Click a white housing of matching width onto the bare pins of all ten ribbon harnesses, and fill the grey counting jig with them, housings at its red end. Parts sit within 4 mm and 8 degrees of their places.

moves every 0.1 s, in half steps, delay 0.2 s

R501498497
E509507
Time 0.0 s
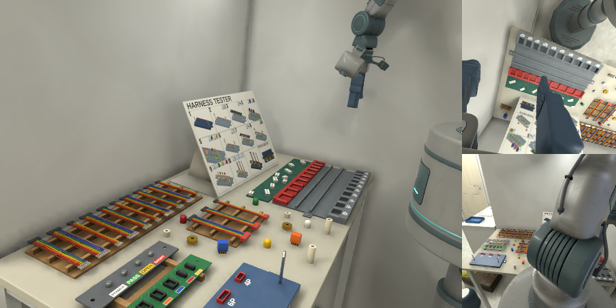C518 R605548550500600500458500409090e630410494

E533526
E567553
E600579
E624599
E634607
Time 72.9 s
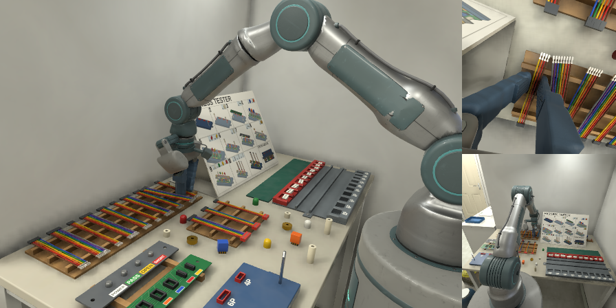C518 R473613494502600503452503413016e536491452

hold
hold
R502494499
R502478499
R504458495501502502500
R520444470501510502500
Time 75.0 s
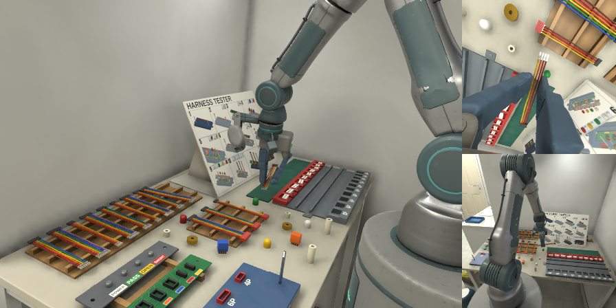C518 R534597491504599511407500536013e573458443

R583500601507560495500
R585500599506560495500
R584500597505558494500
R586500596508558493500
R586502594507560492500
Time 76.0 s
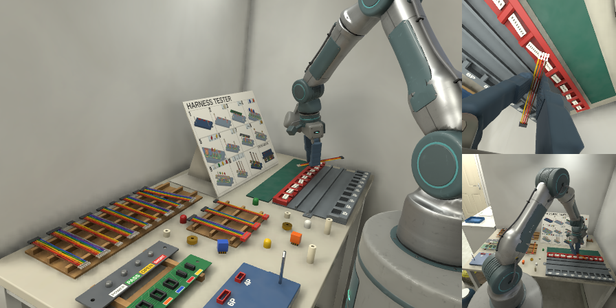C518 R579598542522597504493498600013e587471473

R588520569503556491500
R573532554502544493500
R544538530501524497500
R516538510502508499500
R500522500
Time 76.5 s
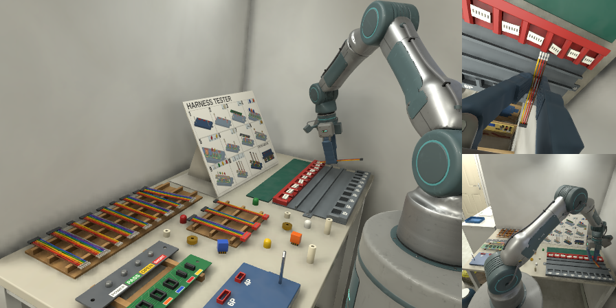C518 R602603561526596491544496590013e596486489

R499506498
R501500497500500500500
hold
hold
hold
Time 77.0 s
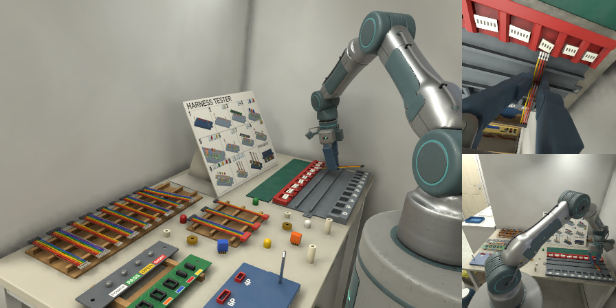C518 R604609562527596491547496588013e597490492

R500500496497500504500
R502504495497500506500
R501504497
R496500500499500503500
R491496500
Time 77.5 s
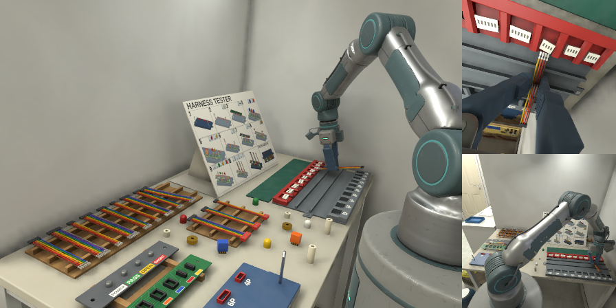C518 R604610562525596489547498588013e597491493

R490496503
R490496503
R490498503
R490498503
R490498503
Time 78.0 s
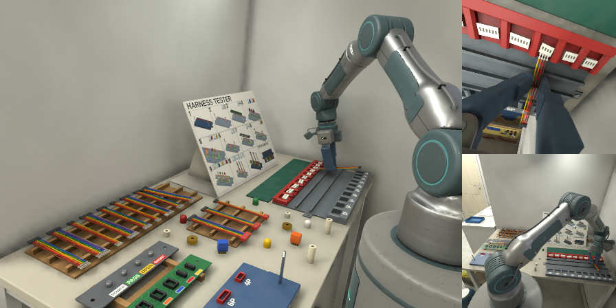C518 R602610563524596488547499588013e597492494

R492496502
R494498501
R494500501504500507500
R496502502508500514500
R500498500507500512500
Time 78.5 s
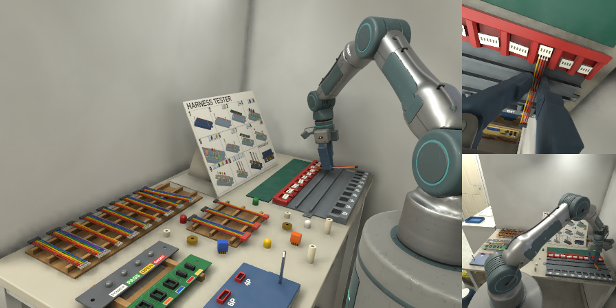C518 R599610564524597488547499588013e595494494

hold
hold
hold
hold
R496498500
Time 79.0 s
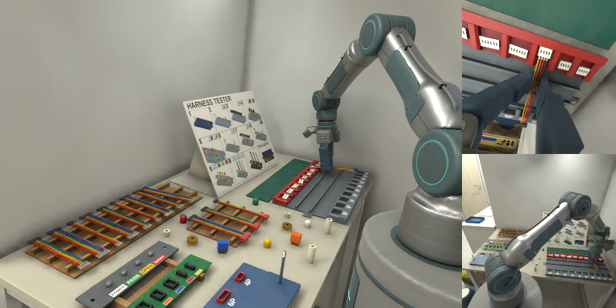C518 R599611565517598492547499588013e597492493

R492498502
R490498503
R487498505
R485498506
R485498506504500503500
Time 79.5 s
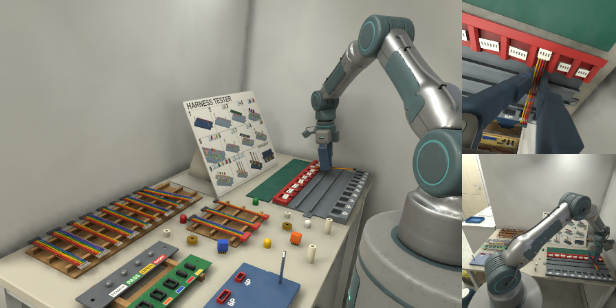C518 R598611565517598491547499588013e597492494

hold
R487498505
R497496499501500502500
R506496494
R513496491505500509500
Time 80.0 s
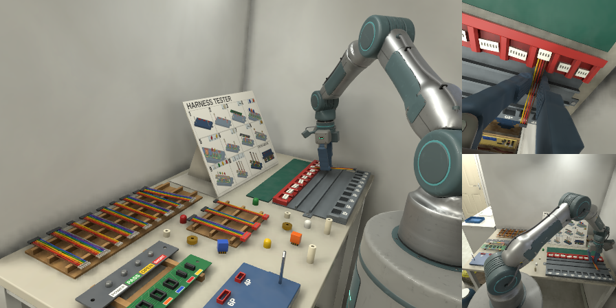C518 R598611565517598492548499588013e597493494

R519496490508500516500
R518496491511500521500
R511498494510500519500
R504498495507500512500
hold
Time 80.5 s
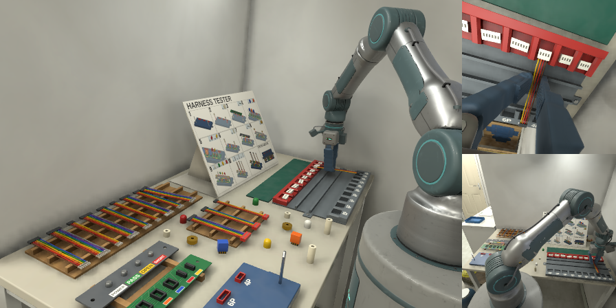C518 R601611564505600498548499588013e602488491

hold
hold
R501500497501500502500
R501500497501500502510
R503498496501500502503
R501496497
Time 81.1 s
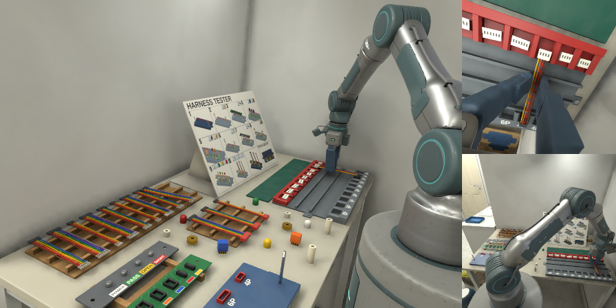C518 R601611564502600500548499588013e604486490

R498480496500498500500
R489464492502492499500
R460458471502474499500
R430464450502454499520
R410474436502442499500
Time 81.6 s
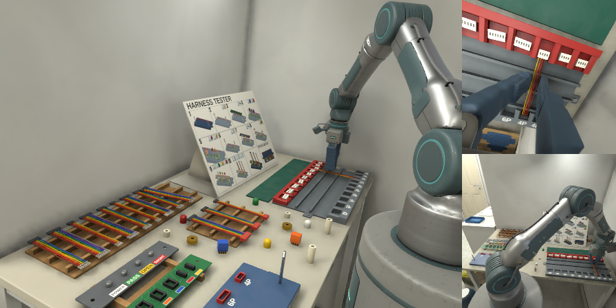C518 R600608563501600501546499589016e604484488

R404482431502438499500
R402488428502438500500
R402490426502440500500
R402490424502442502500
R404492424502442502500
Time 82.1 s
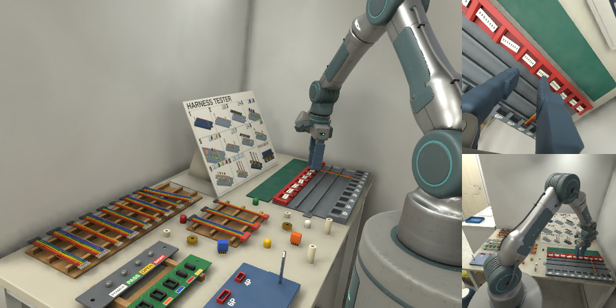C518 R577602548501600504496496600036e592473477

R404494424501442502500
R404494425501442503500
R402494425500444504500
R403494423499444504500
R402496423500442503500
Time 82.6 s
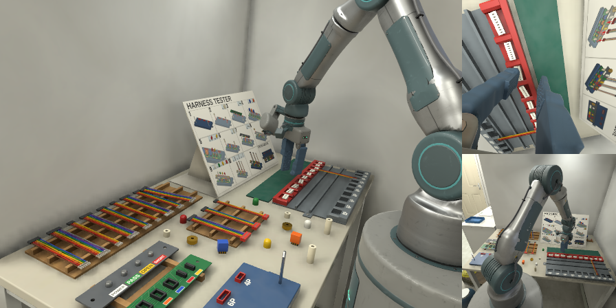C518 R551601528498600507444494583036e580467465

R401496425501440504500
R399498424499440506500
R401498427498438505500
R398498429500436504500
R396498431499434504500
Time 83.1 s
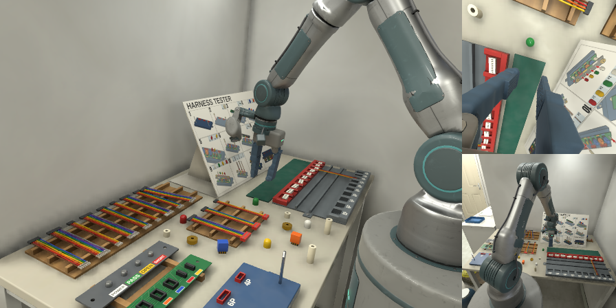C518 R524600508493600505410491542036e569465455

R394500432497430505500
R391500437496426504500
R388502444497420506500
R387504450496416505500
R393508464496412505500
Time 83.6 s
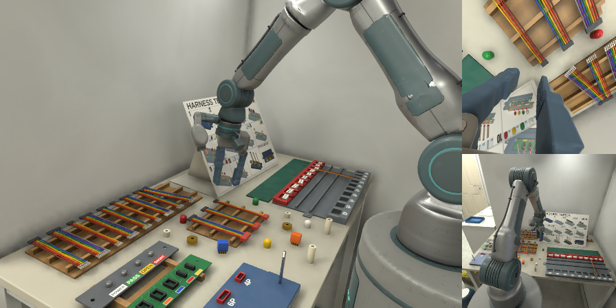C518 R496601490489599498403489479036e556470449

R402512480495412504500
R429520493496430504500
R457526502498456504500
R481516504499480503500
hold
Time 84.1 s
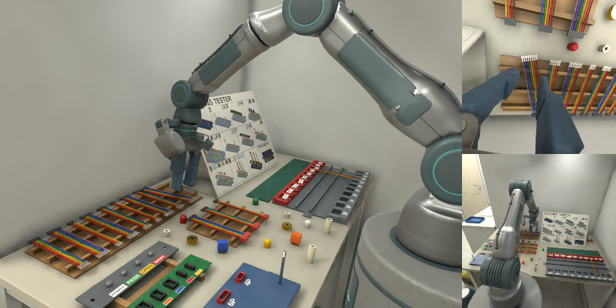C518 R469604483492599488444486418036e540484450

hold
R502498499500500500500
hold
hold
R504498498
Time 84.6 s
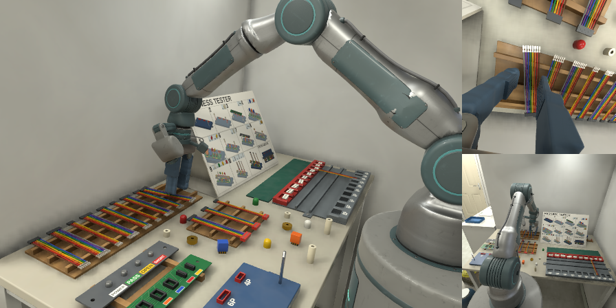C518 R467606483492599487452485414036e538488451

hold
R502496499500498500500
R505482496500490500500
R508472494500482500500
R510486492500474500500
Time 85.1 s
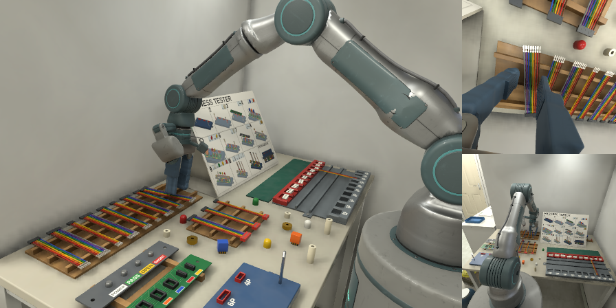C518 R467606483493599486453485413036e538488451

R509508490500470500500
R506514492500480500500
hold
hold
hold
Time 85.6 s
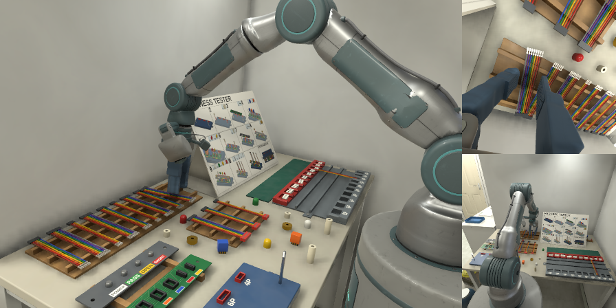C518 R469606482496599485471485405036e538487450

hold
R502504498500518500505
R502510498500532500500
R501510498500524500500
R501508497
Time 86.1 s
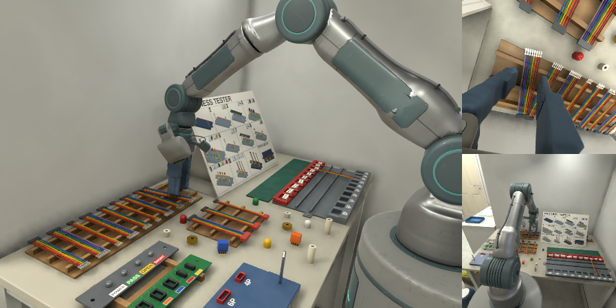C518 R469606481495599486463485408041e538487450

R501506497501502502500
hold
hold
hold
hold
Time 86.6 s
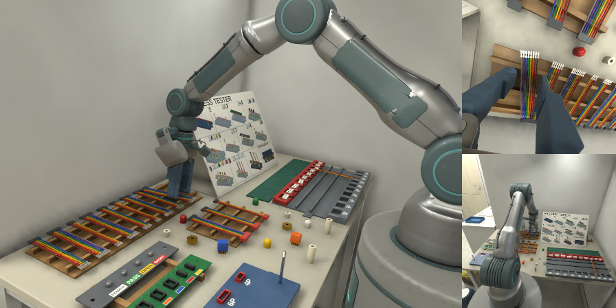C518 R469609481493599486457485411041e538487450

R501502497
R501504497
R499506498
R498504501
R496506501
R496508500
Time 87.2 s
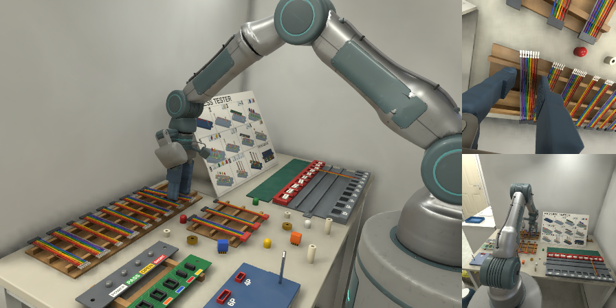C518 R468610481493599486457485411041e538488450

R497506499
R497504499500500500491
hold
hold
hold
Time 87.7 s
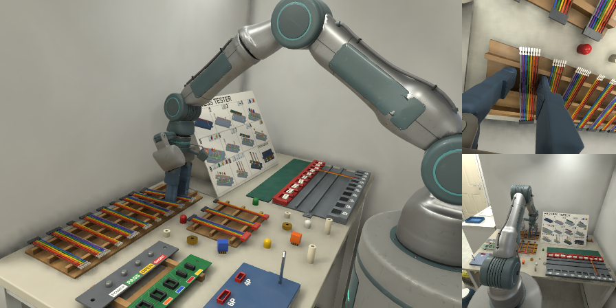C518 R467612481493599486457484411037e536490451

R502498499500500500490
hold
hold
hold
R501494497
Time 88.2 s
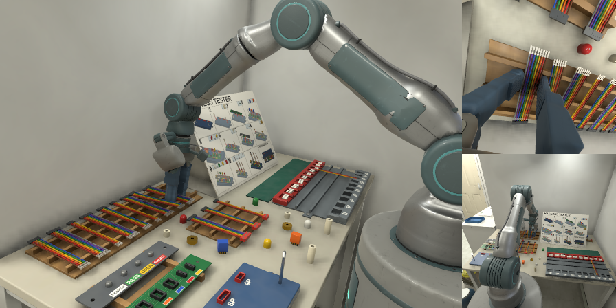C518 R467612481493599486457484411029e536490451

R501476497500500500490
R506456493500504500500
R517444466501522502500
R535444437501544502500
R563456427503570503500
R589472438504588502500
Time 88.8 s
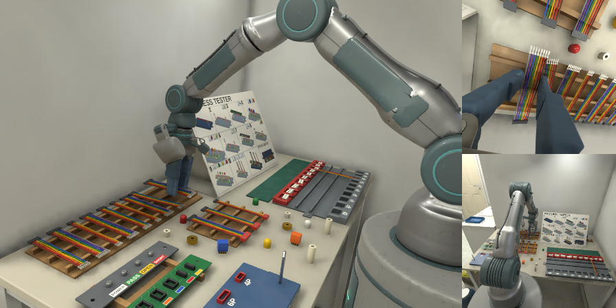C518 R468605479492599486451484414028e540484448

R609484473504596502500
R620490511504596501500
R621494539503590499500
R618496554503584497500
R616496565505578497500
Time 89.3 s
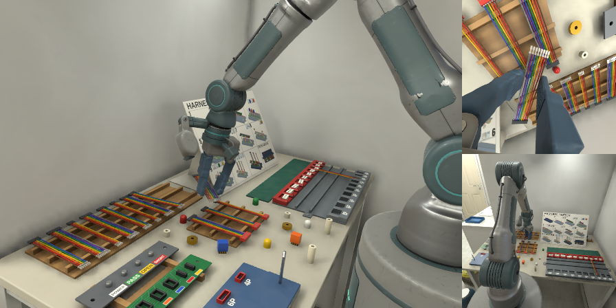C518 R492598468483599501405484473028e558463436

R613498570506576496500
R610498575506572495500
R608500578505570495500
R608500582505570496500
R606500583504572495500
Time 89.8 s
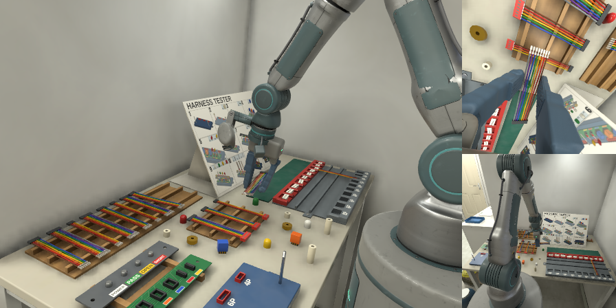C518 R523598485490599513411485543028e572457439

R605500581502572493500
R607500580503572492500
R607500581503574492500
R609502579504578493500
R609504576503584493500
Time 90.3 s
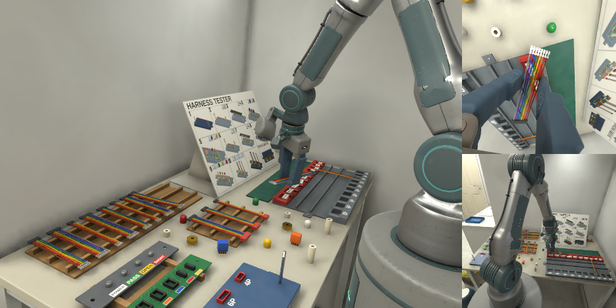C518 R551598505503599517456486589028e580458449

R609508569500586492500
R600520558499582492500
R584534545499572492500
R551540524501544494500
R518540508
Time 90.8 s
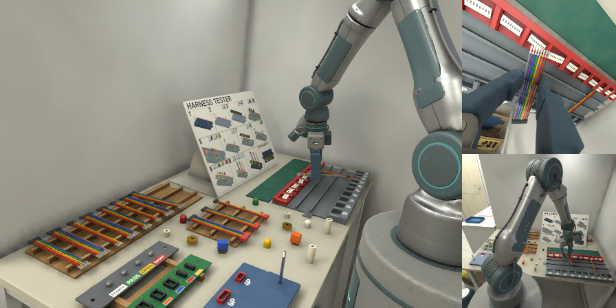C518 R579601524518598507528488595028e588463463

R502524499
R500508500
hold
hold
hold
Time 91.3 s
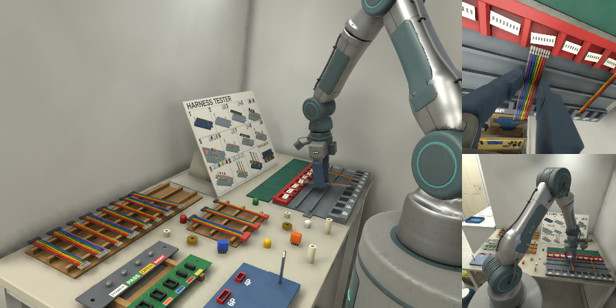C518 R585609527522598504546486588028e588469471

hold
R500498500506496493500
R498498501511494486500
R496498502508496488500
R494496502
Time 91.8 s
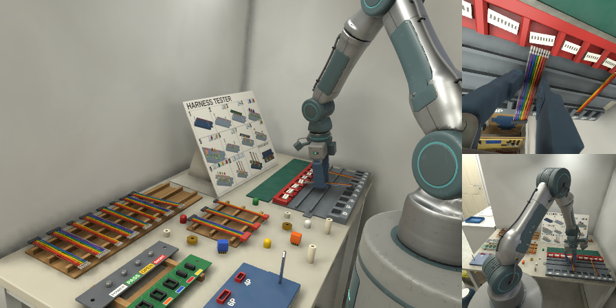C518 R585610527525597506544483588028e587469471

R493498503
R491498504
R489496504
R491496504
R492498501
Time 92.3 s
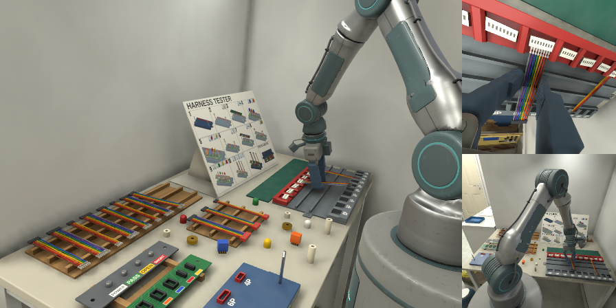C518 R583610529528596509542480588028e584470471

R494498500501500502500
R494498500504500505500
R496500501506500510500
hold
hold
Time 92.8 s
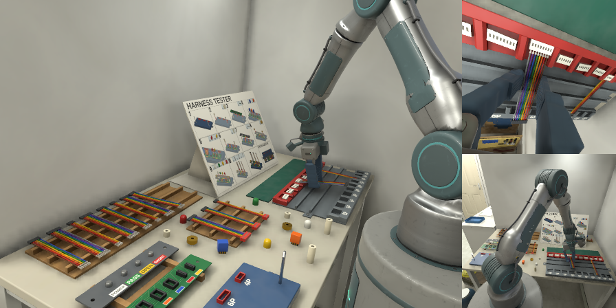C518 R581610530526596510542479588028e584471471

R499496498
hold
hold
R496498500
R493498503
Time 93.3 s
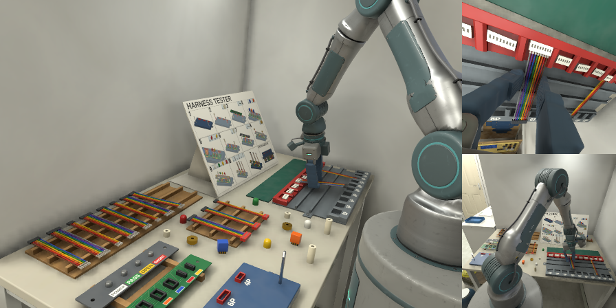C518 R580610530524597511543479588028e585470471

R491498504
R487498505501500502500
R485498506503500503500
R486498508
hold
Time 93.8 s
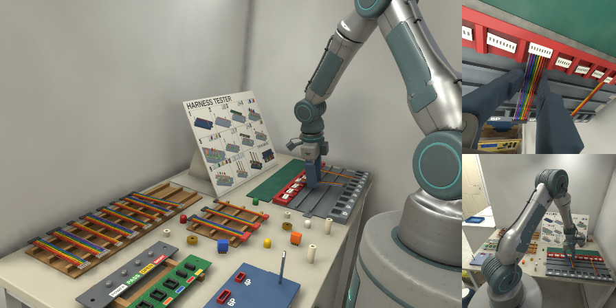C518 R580610530524596511543480588028e584471471

R488498507
R498498501
R509496495
R513496490505500509500
R516496487508500514500
R517498487509500518500
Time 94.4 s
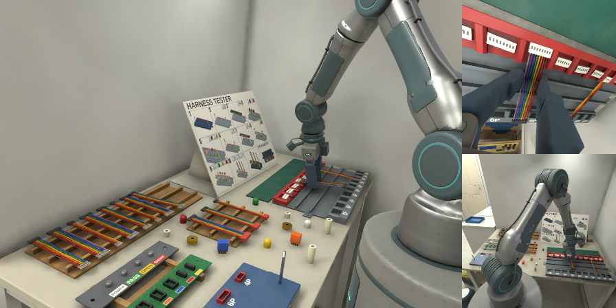C518 R580610530523597512543479588028e584470471

R512500491509500518500
hold
R503498497501500504500
hold
R501498497
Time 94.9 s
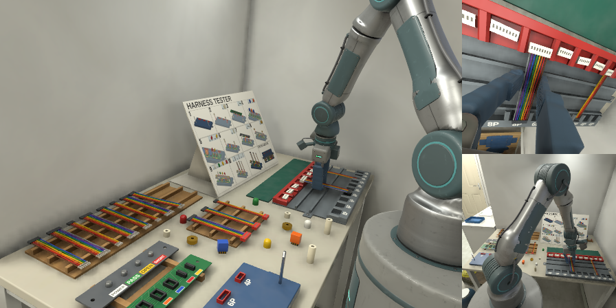C518 R583610528511598519546478586028e590466468

hold
hold
R501498497499500498500
R501498497499502496510
R501498497499502496504
R501498497499500498500
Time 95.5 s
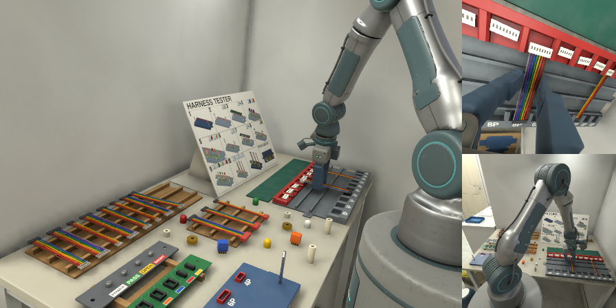C518 R583610528511598518546479586028e590466468

hold
R499496496
R497480497500498500500
R488462492500492500500
R459456477500468500500
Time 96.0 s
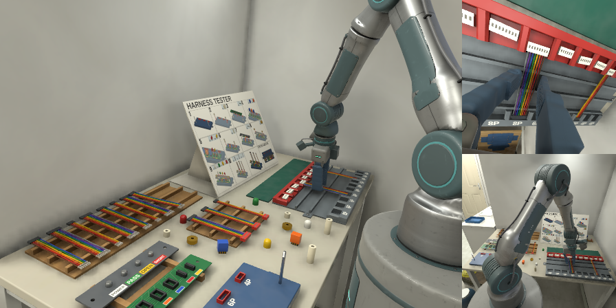C518 R583610528513598518546479586033e590467469

R425462463500442500496
R402472454501426502500
R392482448500420502500
R388488445500418502500
R388490444500416502500
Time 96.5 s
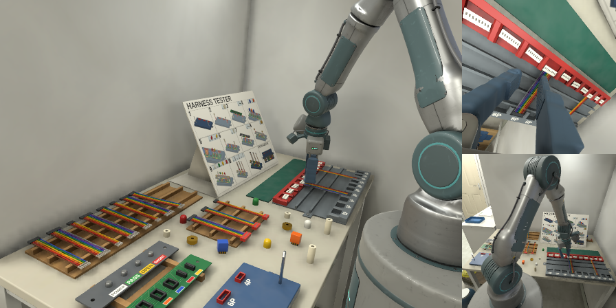C518 R569602522505598521511478597033e587460458

R389492446499416504500
R390494447498418504500
R388496447498418503500
R386496445497416503500
R386496446497414502500
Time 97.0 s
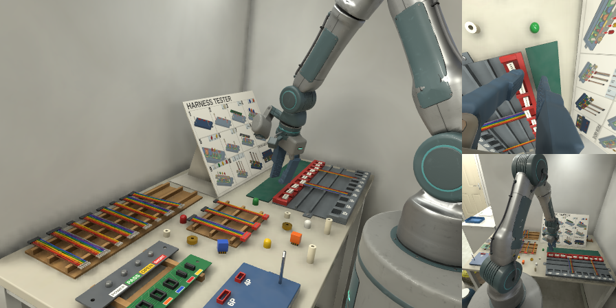C518 R539599508489597519441478577029e578459451

R387498445497414504500
R386500446497416503500
R387500447498416502500
R387500446498416502500
R388502446498416502500
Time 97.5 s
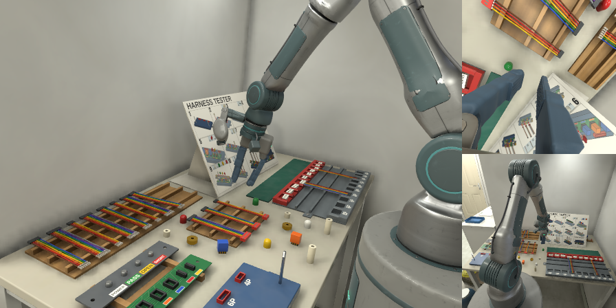C518 R509599495479598505403479513029e566463449

R388504448498416501500
R390506447497418501500
R394512449496422502500
R404516453496426502500
R429522464498446501500
